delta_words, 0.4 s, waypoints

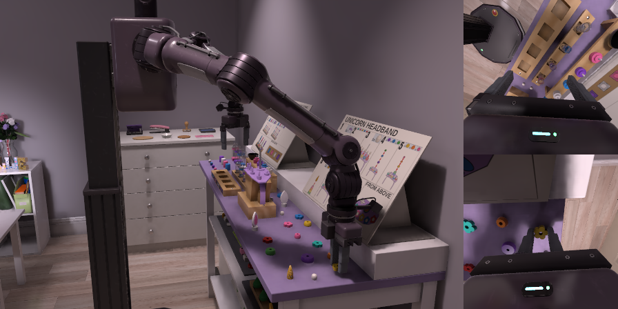R 260 488 891, 0 100 0, 26 0 -96, 27. L 12 332 1588, -1 100 0, 74 0 67, 110. Base. Camera 514, 0 23 97, 100 1 0

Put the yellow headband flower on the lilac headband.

R left 57 up 61 away 117 ccw 9 close 27 L right 0 B500500500
